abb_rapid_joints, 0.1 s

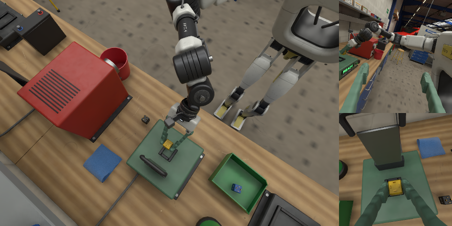R joints 92 31 -67 80 -68 -42 -58, 768 -251 1086, 62 -1 -78, -1 -100 0, 28. L joints 28 75 -9 139 -25 33 -95, 348 160 1297, 4 -99 -10, -98 -6 17, 124. Torso joints 537. Camera 845 -186 1726, -26 -20 -94, -58 81 -1
T_ROB_R: MoveAbsJ [91.9,31.0,-66.8,80.2,-68.4,-42.2,-58.4], vmax, fine, tool0;
T_ROB_R: g_MoveTo 28.3;
T_ROB_L: MoveAbsJ [27.9,74.7,-8.6,139.4,-25.0,33.0,-94.7], vmax, fine, tool0;
T_ROB_L: g_MoveTo 124.0;
Set_torso [536.9];

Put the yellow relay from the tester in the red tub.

T_ROB_R: MoveAbsJ [92.4,36.1,-66.8,88.4,-74.3,-41.6,-50.0], vmax, fine, tool0;
T_ROB_R: g_MoveTo 0.0;
T_ROB_L: MoveAbsJ [27.8,74.8,-8.4,139.6,-24.9,32.9,-94.6], vmax, fine, tool0;
